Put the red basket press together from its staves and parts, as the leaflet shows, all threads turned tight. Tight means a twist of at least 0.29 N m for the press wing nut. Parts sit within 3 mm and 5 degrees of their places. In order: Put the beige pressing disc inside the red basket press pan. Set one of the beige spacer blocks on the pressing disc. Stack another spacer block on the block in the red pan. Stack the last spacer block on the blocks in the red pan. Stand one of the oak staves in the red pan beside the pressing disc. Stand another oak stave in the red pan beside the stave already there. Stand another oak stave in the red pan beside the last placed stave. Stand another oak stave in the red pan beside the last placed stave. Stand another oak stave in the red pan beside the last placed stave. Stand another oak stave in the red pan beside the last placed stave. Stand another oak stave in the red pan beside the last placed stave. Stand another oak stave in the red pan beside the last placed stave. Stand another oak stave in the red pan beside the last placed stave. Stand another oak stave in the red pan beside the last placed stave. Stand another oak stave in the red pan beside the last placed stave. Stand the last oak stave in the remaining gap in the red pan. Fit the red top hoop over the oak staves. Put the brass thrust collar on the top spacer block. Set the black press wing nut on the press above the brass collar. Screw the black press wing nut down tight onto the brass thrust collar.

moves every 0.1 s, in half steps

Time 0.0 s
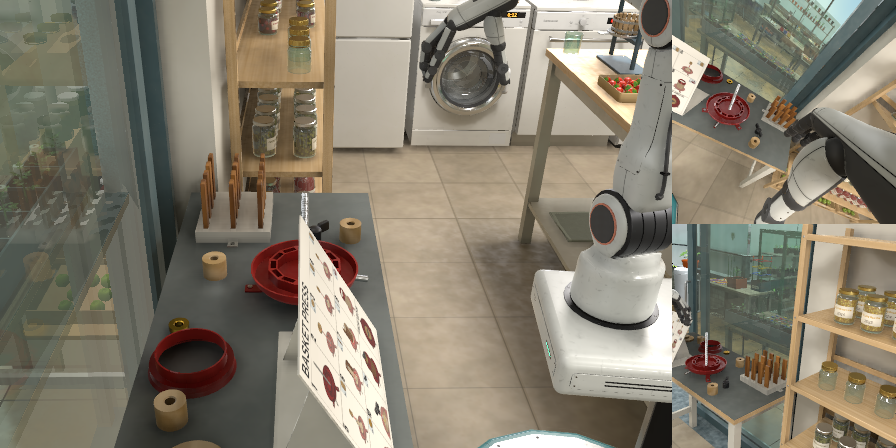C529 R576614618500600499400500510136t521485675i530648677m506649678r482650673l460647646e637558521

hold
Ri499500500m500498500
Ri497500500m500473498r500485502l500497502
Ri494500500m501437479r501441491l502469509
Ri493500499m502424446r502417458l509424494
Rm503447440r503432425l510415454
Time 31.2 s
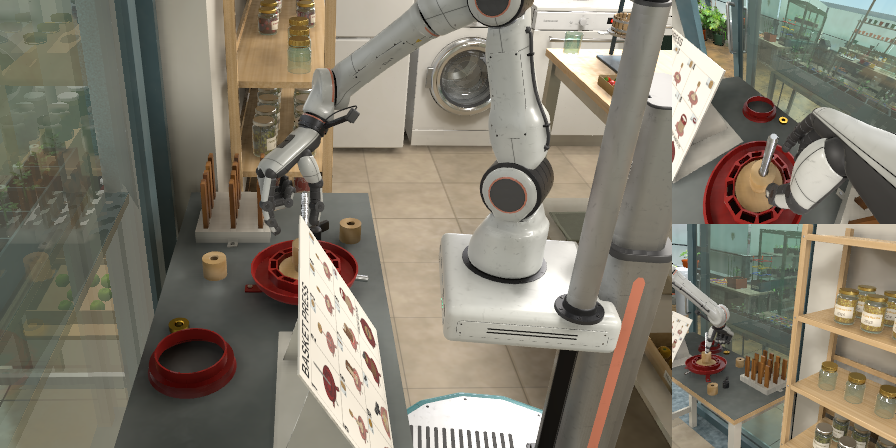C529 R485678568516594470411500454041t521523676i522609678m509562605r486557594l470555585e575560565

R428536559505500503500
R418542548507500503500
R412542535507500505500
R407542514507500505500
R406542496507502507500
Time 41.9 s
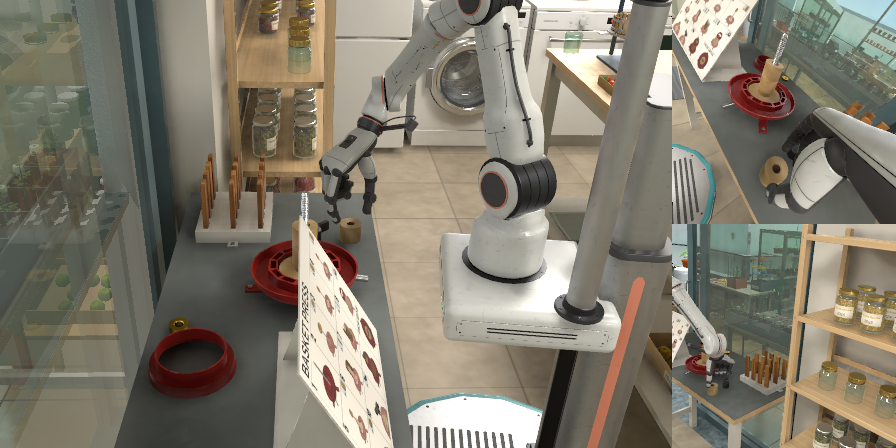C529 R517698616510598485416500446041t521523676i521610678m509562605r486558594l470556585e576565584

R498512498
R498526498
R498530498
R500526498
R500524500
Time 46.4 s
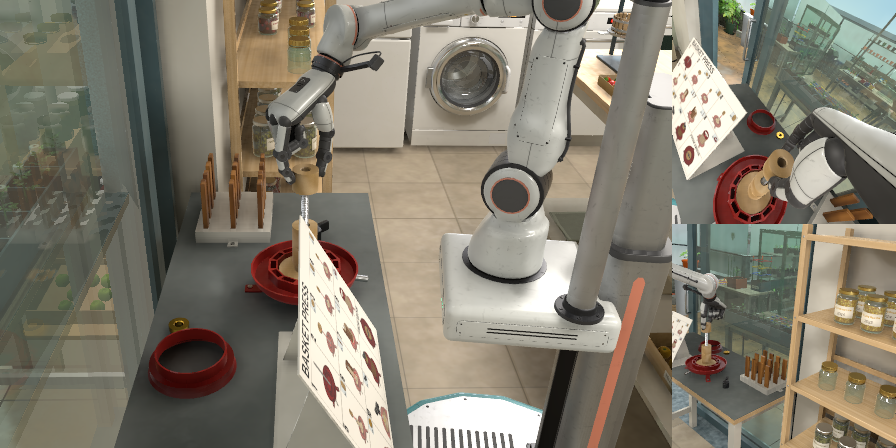C529 R492647562510598485416500446027t522534676i522600678m509564589r486560580l469559572e601558551

R500524502
R502526500
R502534500
R502548500
R500554500
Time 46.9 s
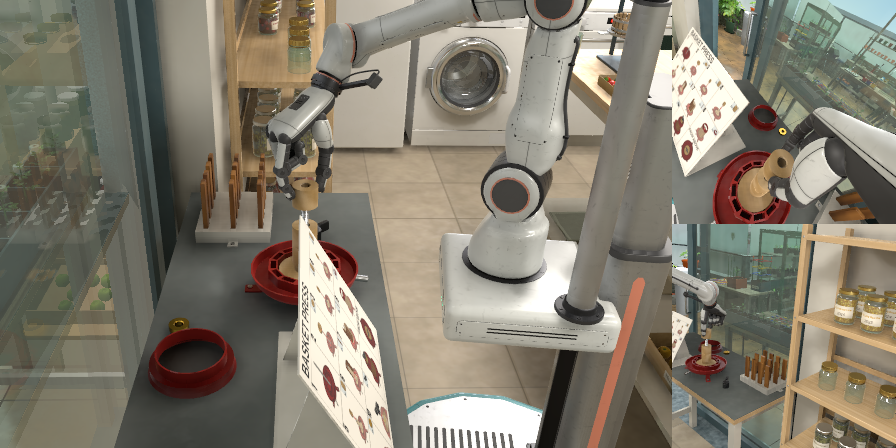C529 R491657562510598485416500446027t522534676i522600678m509564589r486560580l469559572e598558552

R500548502
R500534502
R502524500
R502518500t500513498i501487498
R502510500t500504499i500496499
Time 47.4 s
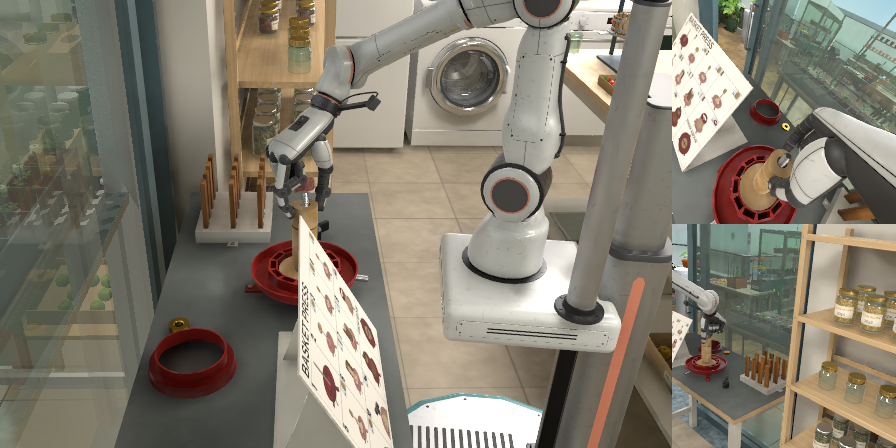C529 R491666562510598485416500446027t522534676i522600678m509564589r486560580l469559572e594558554

Rt500499500i500501500
Ri500501500
Rt500498500i500501500
Rt500498500i500502500
Rt500493500i500506500m500499502r500499502l500499502
Rt500493500i500506500m500499508r501496504
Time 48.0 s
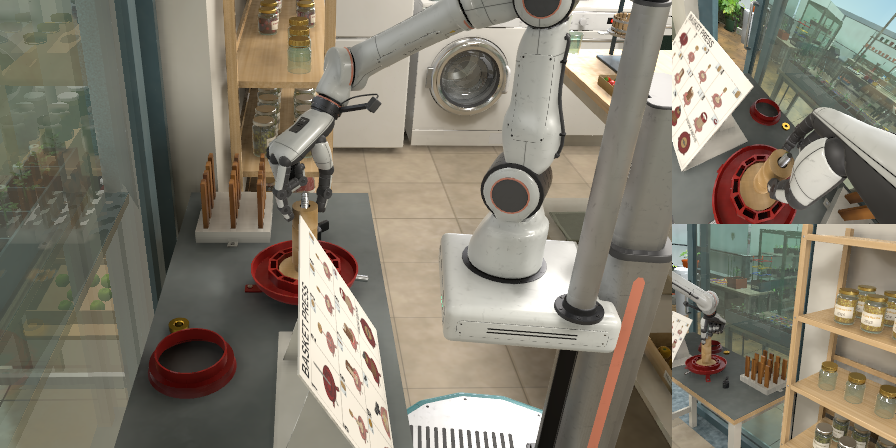C529 R492667562510598485416500446033t521530676i522605678m509564590r486560580l469559572e594558554

Ri500503500m500497511r500498508l501497507
Rm500499510r500499506l501499504
Rm500500507r500500504l501498508
Rm500501505r500500503
Rr500500503l501499505
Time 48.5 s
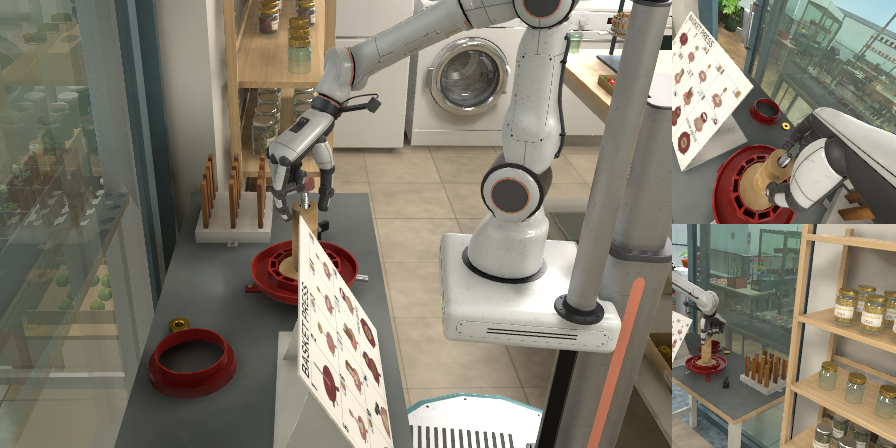C529 R492667562510598485416500446039t522525676i522608678m509562604r486557589l469555582e594558554

Rr500500503
Rr500500503
R500496502t500503500i500498500r500500503
R500474502t500509500i500493500
R500450500t500512500i500489500
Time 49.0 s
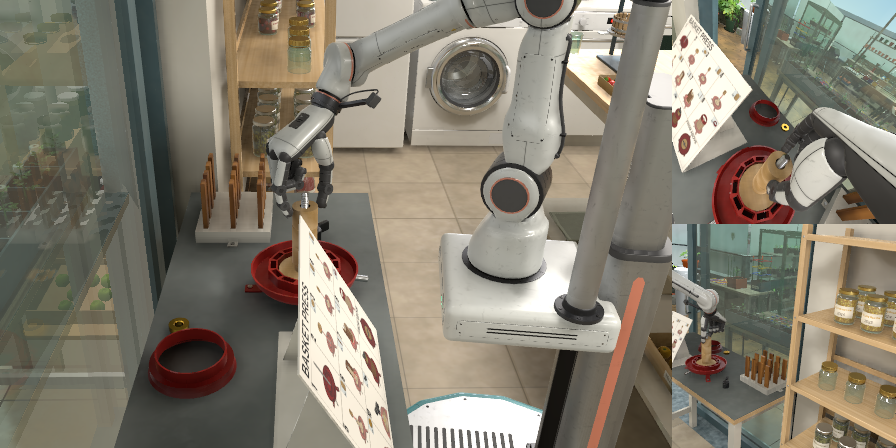C529 R491663562509598485416500446031t522530676i522604678m509562605r486557594l470555584e595558554

R502430500t500511500i500489500
R502422500t500510500i500489500
R502434500t500509500i500489500
R500454500t500500499i500498500
R500476500t500506498i500493498m500500498r500500498l500500498
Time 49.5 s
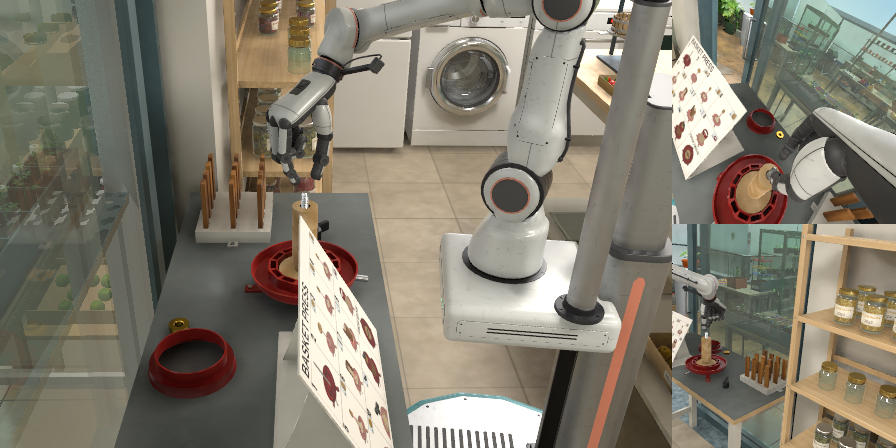C529 R492648562509599486416500446012t522543676i522590678m509562605r486557594l470555584e601558551

Rt500502500i500497500m500500501r499500500l500500501
R500500502t500500501m500500501r500500501l500500501
Rt500500501r500500501
Rt500501500i500498499
Rt500509498i501490497m500500496r500500497l501501497
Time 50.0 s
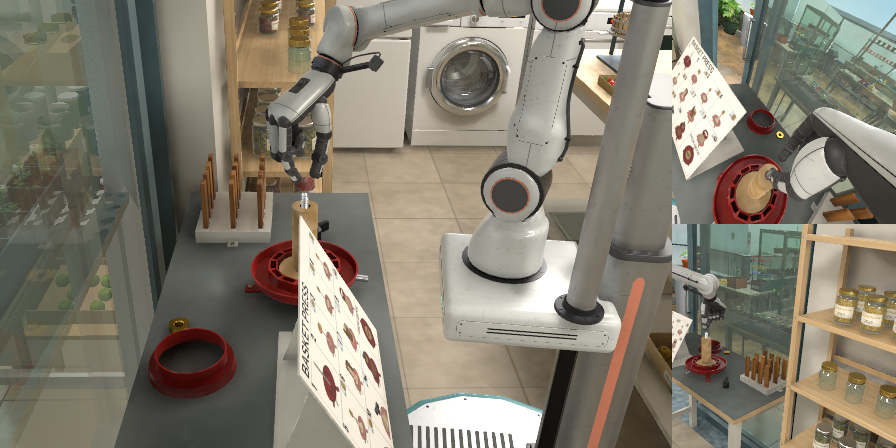C529 R491647562510598485416500446007t522545676i522585677m509562606r486557594l470555585e601558551

Rt499500500i499500500m500499500r500500499l501500500 B499497500
Rt500505499i500496499m500500499r500500499l500500499 B495488500
Rt500497502i499506502m500500502r500500502l500500502 B490476500
Rt500502500i500499500m499500500r500500501l501500500 B486464500
Rt500497501i499504501m500500501l500500501 B482454500
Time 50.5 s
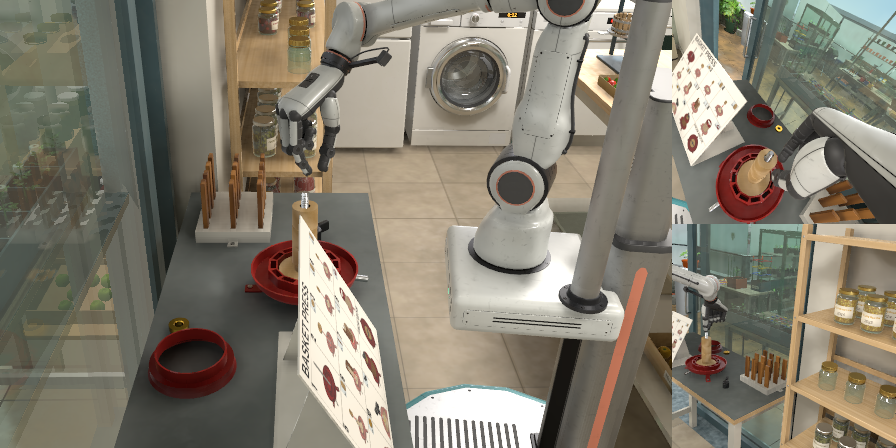C529 R497647573510598486416501446003t521548676i522584677m509562605r486557594l470556584e605558560

B480447500
B478444499
B478443499
Rl501500500 B478444500
B481451500
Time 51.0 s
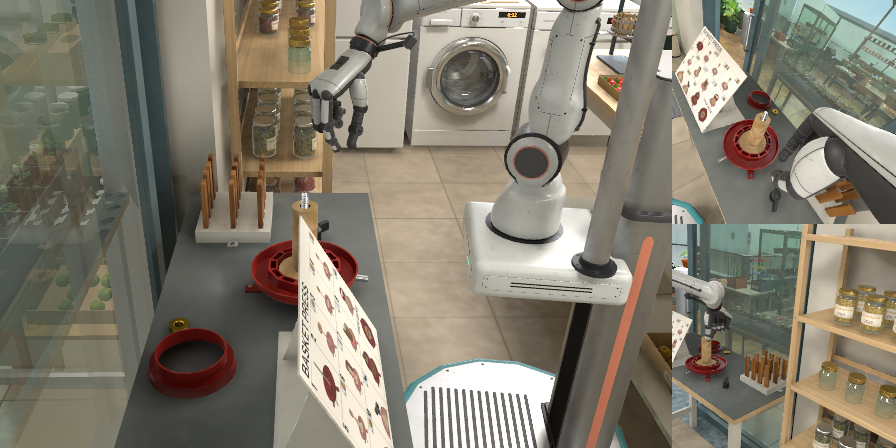C529 R511647600509598485416500446006t521546677i522586678m509562605r486557594l470556585e620558589

B484459500
B488469500
B492481500
B497493500
hold
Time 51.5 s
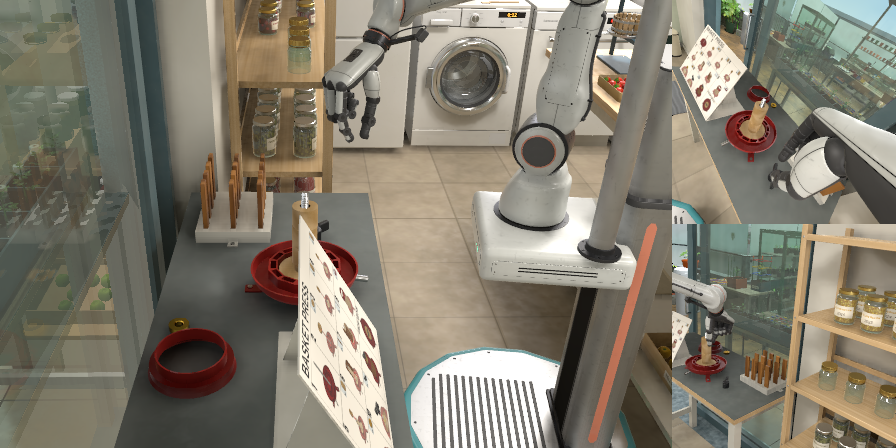C529 R518647614509598485416500447006t521546677i522586678m509562605r486557594l470556585e627558603

hold
hold
hold
hold
R500508500e500510500
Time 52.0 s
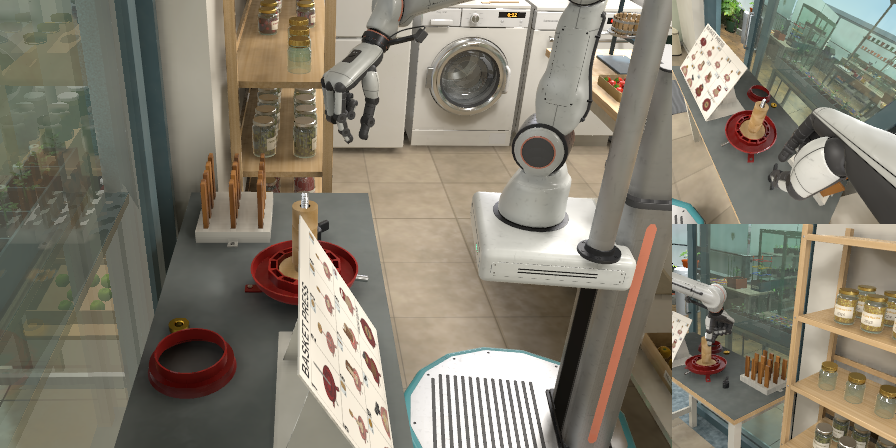C529 R518647614509598485416500446006t521546677i522586678m509562605r486557594l470556585e627558603

R500524500e500524500
R502540500e500536500
R502548500e498540500
R500546502e498540500
R500542502e498540500
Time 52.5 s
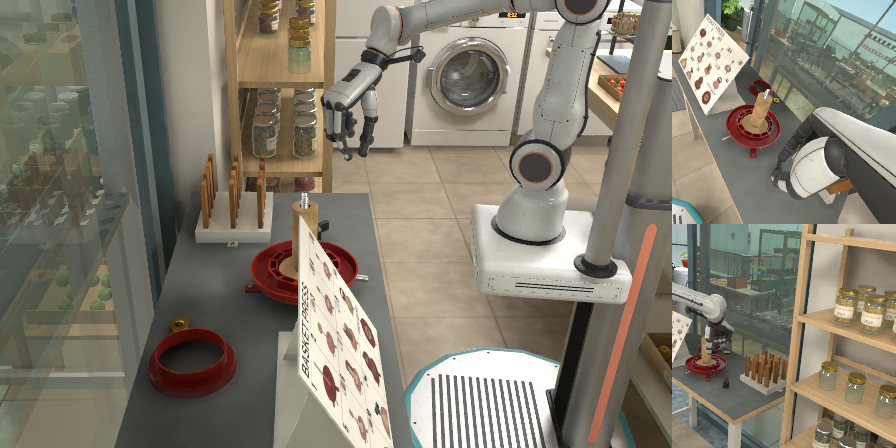C529 R518659614510598485416500446006t521546677i522586678m509562605r486557594l470556585e627567603

R500538502e500540500
R502538500e502540500
R502538500e502540500
R500536500e500540500
R500536500e500542500
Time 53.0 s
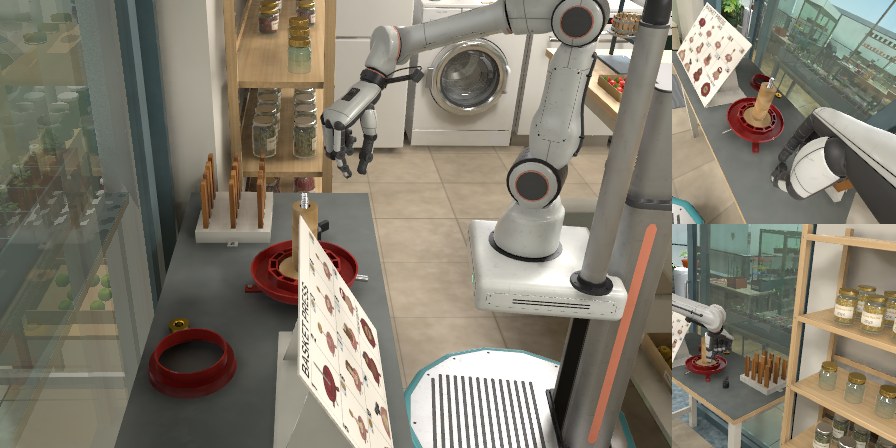C529 R518670614510598485416500446006t521546677i522586678m509562605r486557594l470556585e627578603

R500528500e504542497
R500512500e504526497
hold
hold
R502502502
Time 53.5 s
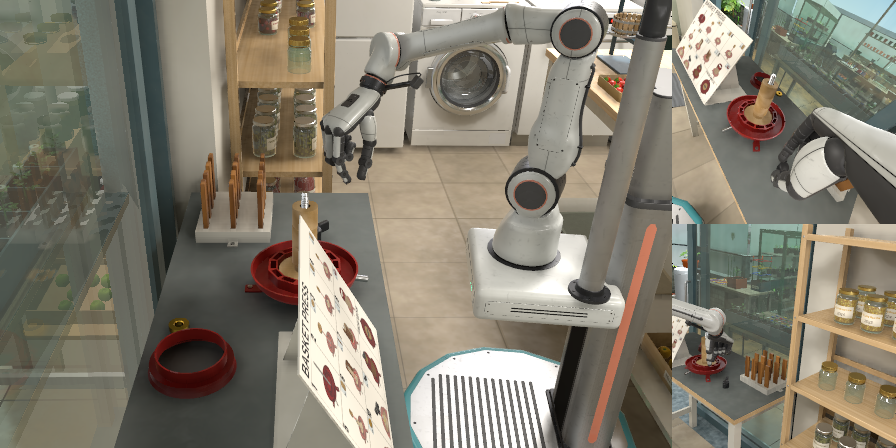C529 R518672614509598485416500446006t521546677i522586678m509562605r486557594l470556585e627583603

hold
R500500500
R484498500502504500500
R464496501504510501500
R438494503506518501500
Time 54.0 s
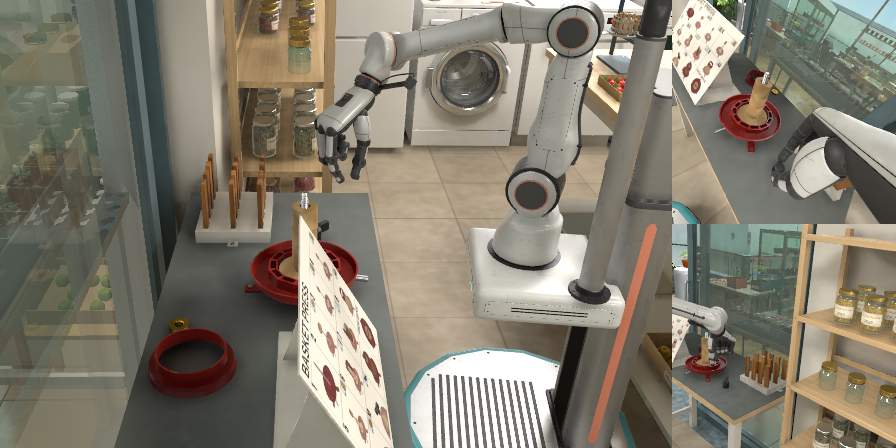C529 R512672614509599487413501451007t521546677i522586678m509562605r486557594l470556585e626583603

R418492504507524503500
R406490504509526503500
R400488505511528504500
R396488505511530504500
R397488503511530504500
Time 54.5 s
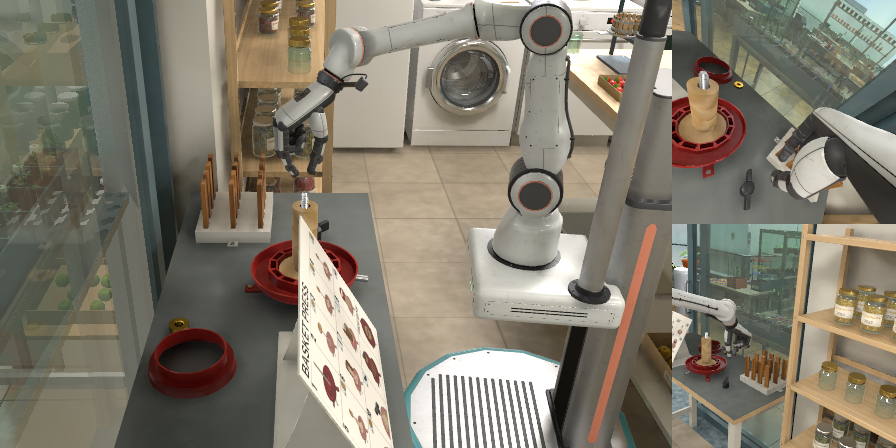C529 R485670615507600493403505475007t521546677i522586678m509562605r486557594l470556585e612584608

R401488503510528502500
R410490503510524502500
R424496503509520503500
R444502502507516503500
R466514503505510503500
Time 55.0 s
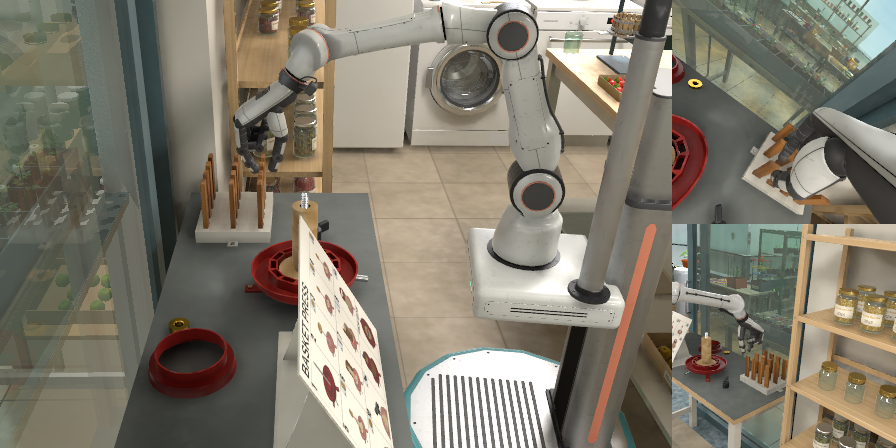C529 R465669616507600499400507494007t521546677i522586678m509562605r486557594l470556585e595587609

R482524503503506504500
R494518501
hold
hold
hold
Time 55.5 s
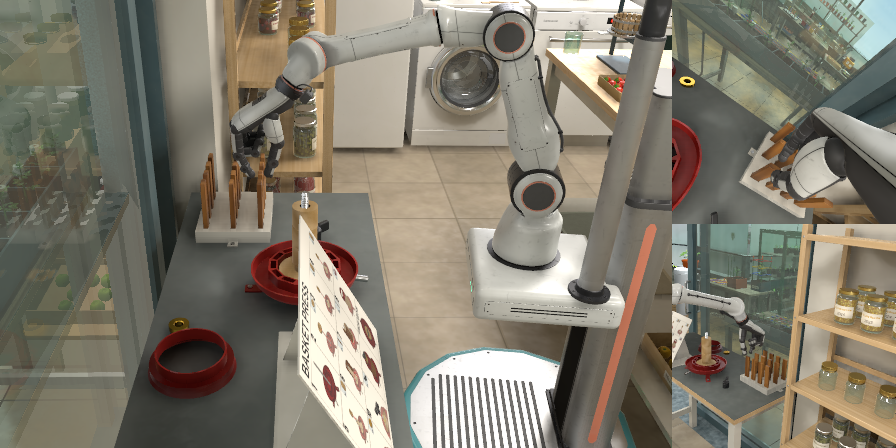C529 R463672616506600500400506496007t521546677i522586678m509562605r486557594l470556585e593587609

R502520502
R505538503t500503500i500498500
R505542503t500505500i500496500
R502532502t500505500
R502518502t500505500i501496500
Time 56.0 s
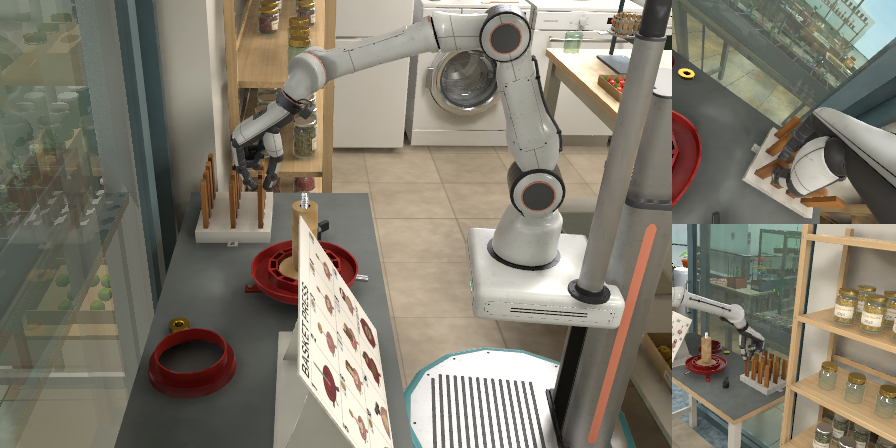C529 R464681617506600500400506496000t521551677i522582678m509562605r486557594l470556585e592588610

Rt500505500i501496500
Rt500501500i500499500
R502498500t500504498i500496498m500500499r500500499l500500499
Rt501507497i501493497m500500495r500500496l500500496
R502494500t501510497i502491497l501500496
R502476502m500500495r500500496l501501496
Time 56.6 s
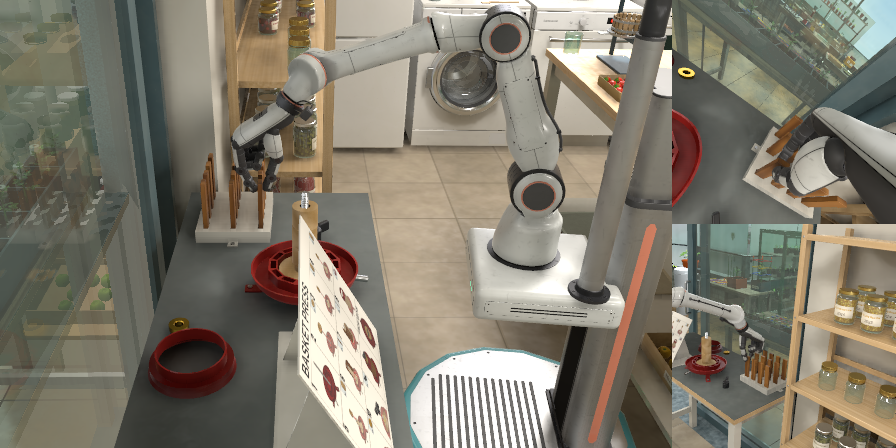C529 R464681617506600500400506496000t522553676i523581678m509562601r486557590l470556581e592588610

R502454502500502500500m500500496r500500496l501501496
R502446500500506500500m500500496r500500496
R502444500500512500500t501508497m500500496r500501496l500501497
R502430500500520500500m500500496r500501496l500501497
R502412500500528500500m500500496r500501496l500501497
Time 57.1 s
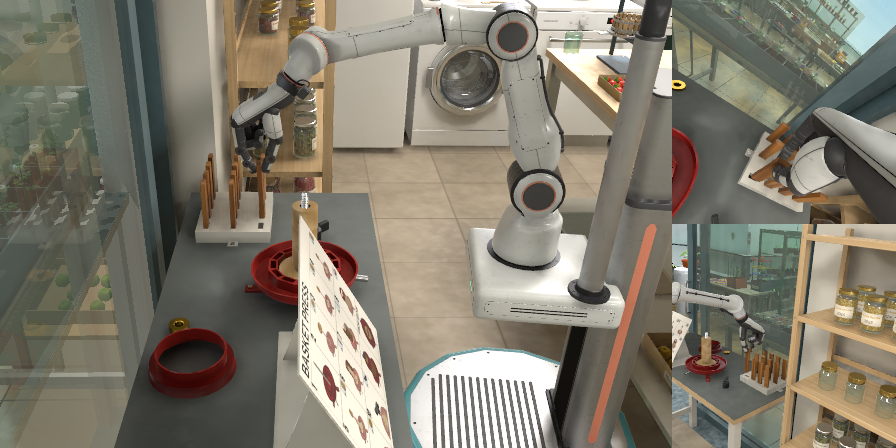C529 R464667617505600499400506505000t522553676i523581678m509562595r486558584l470558576e595587609

R504398499502532500500t501508498m500500496r499501497l500501497
R504396499502536500500m500501496r499501497
R507398493500538502500
R514410486500536500500m500501498r500502499l500501499
R520424475502536500500
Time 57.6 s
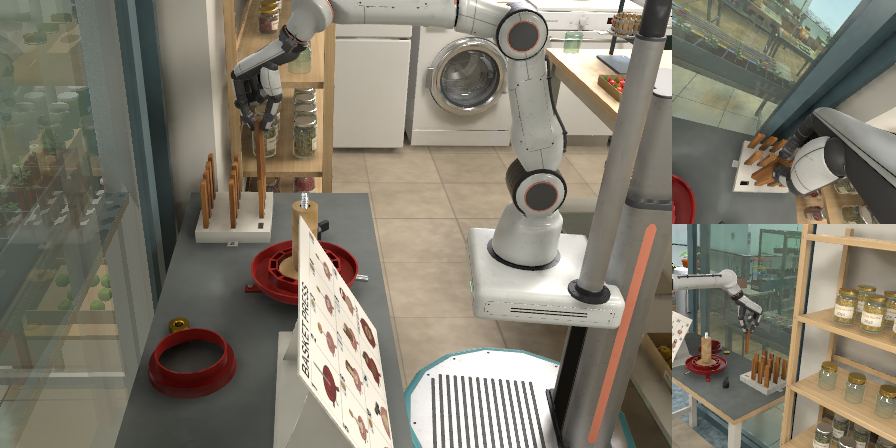C529 R465641615504600497407504538000t522553676i523581678m509564590r486559580l469559573e598586606

R527436464502538500500
R537452450502536500500r499502499
R544466441500536498500
R550478430500538498500
R555490423502536498500
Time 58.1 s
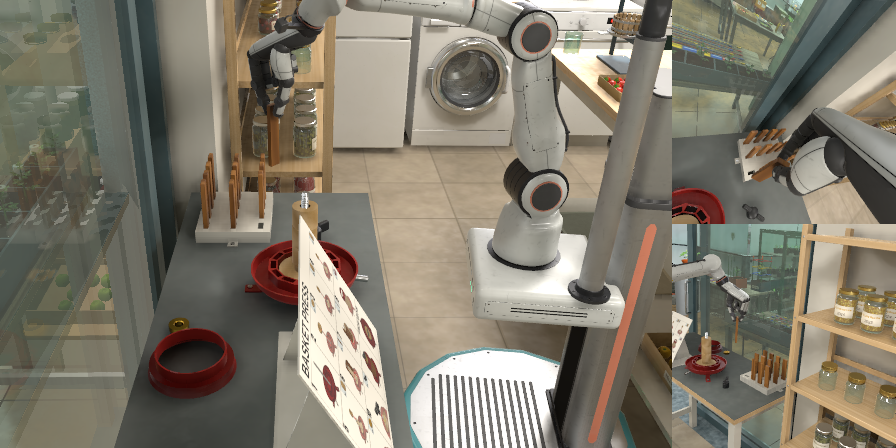C529 R475629601501600497427503568000t522553676i523581678m509564589r485561579l469560572e601585602

R559500418502536498500
R557508423499536496500
R550520432499536496500
R542536443499536496500
R532556457499536496500
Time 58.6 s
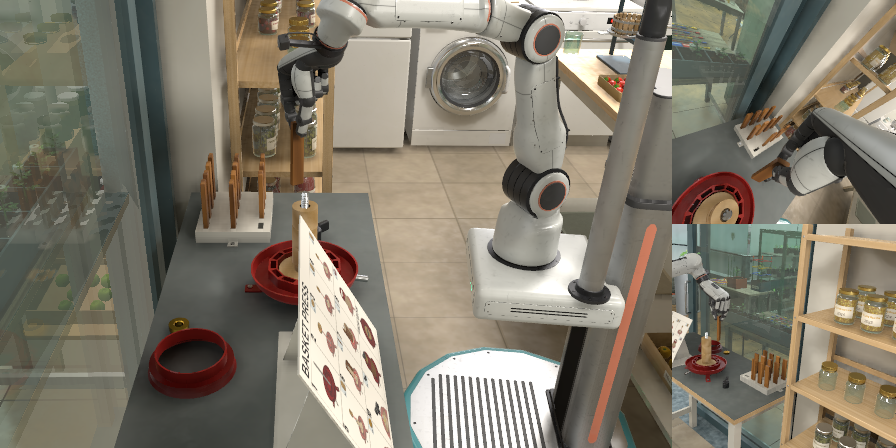C529 R488632582499600497454502589000t522553676i523581678m509564589r485561579l469560572e602585598

R522574470499536496500
R512588484499536496500
R507598493499536496500
R504588499500530498500
R502574502500526498500
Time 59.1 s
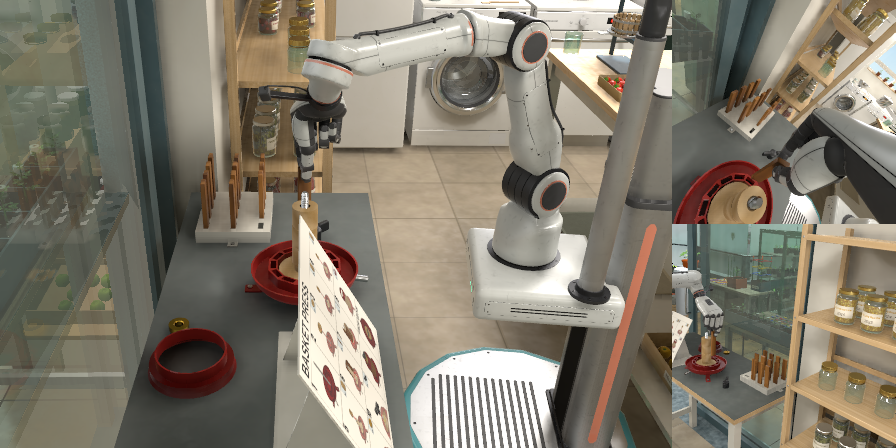C529 R491653577500600498484502599000t522553676i523581678m509564589r485561579l469560572e594588593

R503554504500518498500
R502538502500510500500
R502518502500504500500
Rt502508497
hold
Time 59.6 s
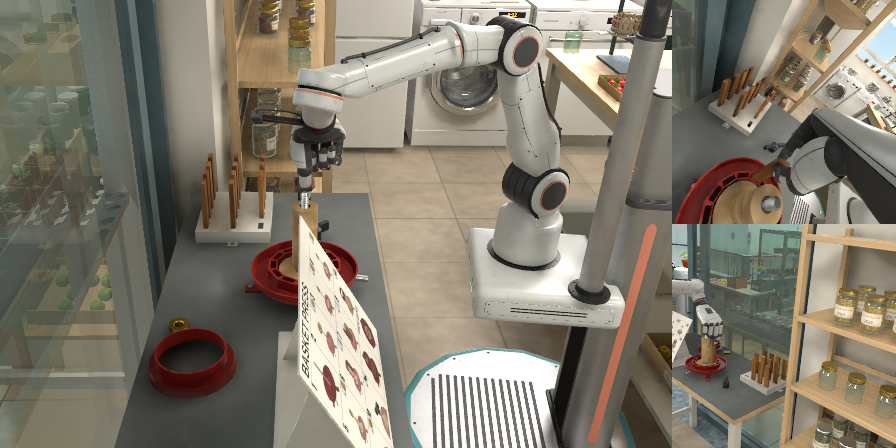C529 R491665577500600498496502600000t522553676i523581678m509564589r485561579l469560572e591590591

hold
hold
hold
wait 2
R503496504
hold
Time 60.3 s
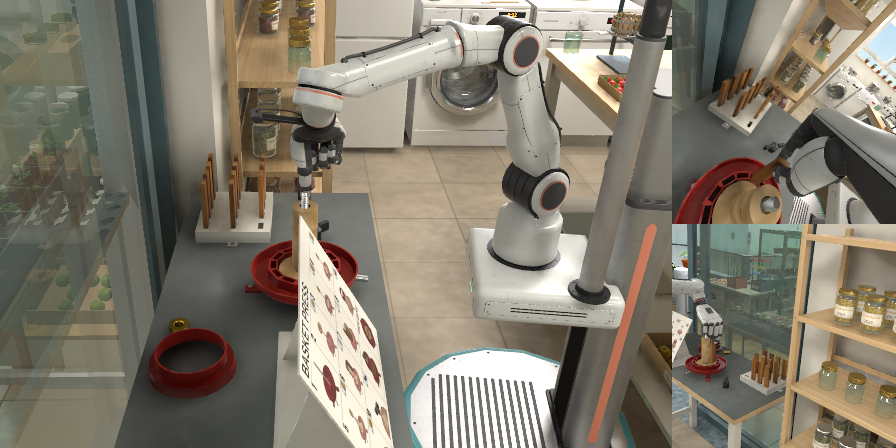C529 R492664578500600498496502600000t522553676i523581678m509564589r485561579l469560572e591589591

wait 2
R502500502500502500500
R502504502504504499500
R502506502506506501500
R502508500506506501500
R502506502504504499500
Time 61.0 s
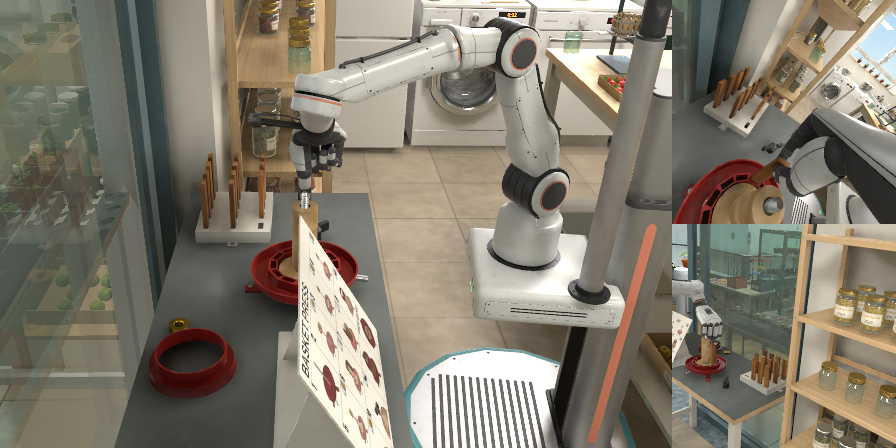C529 R492666578500600502499498600000t522553676i523581678m509564589r485561579l469560572e589590590

R502508502
R503508504
R502506502
R502506502
R502506502
